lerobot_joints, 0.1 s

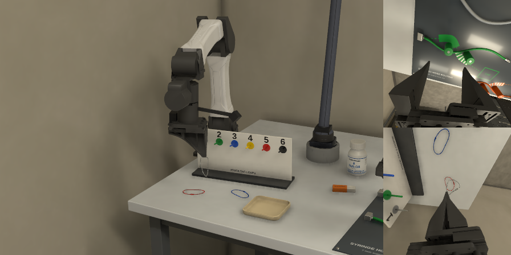R joints 3 4 101 73 92 79, 349 -244 116, 4 -3 -100, 97 24 3, 0. L joints 1 23 78 77 89 -1, 399 292 111, 3 -2 -100, 2 100 -2, 75. Camera 1826 417 748, -86 -40 -33, -41 91 -4
{"right_j1.pos": 3.4, "right_j2.pos": 4.1, "right_j3.pos": 101.2, "right_j4.pos": 72.7, "right_j5.pos": 91.7, "right_j6.pos": 79.4, "right_grip.pos": 0, "left_j1.pos": 0.7, "left_j2.pos": 23.3, "left_j3.pos": 78.3, "left_j4.pos": 76.8, "left_j5.pos": 88.6, "left_j6.pos": -0.6, "left_grip.pos": 100}

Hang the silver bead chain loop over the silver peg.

{"right_j1.pos": -3.4, "right_j2.pos": 0.3, "right_j3.pos": 101.1, "right_j4.pos": 79.1, "right_j5.pos": 90.9, "right_j6.pos": 79.9, "right_grip.pos": 0, "left_j1.pos": 0.7, "left_j2.pos": 23.3, "left_j3.pos": 78.3, "left_j4.pos": 76.8, "left_j5.pos": 88.6, "left_j6.pos": -0.6, "left_grip.pos": 100}
